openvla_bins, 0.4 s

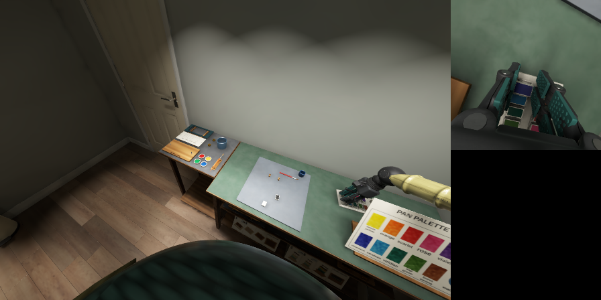R 668 260 829, -27 63 73, 35 -64 68, 29. Camera 825, 0 -72 -69

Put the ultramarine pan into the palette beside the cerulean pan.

129 132 132 128 128 128 53
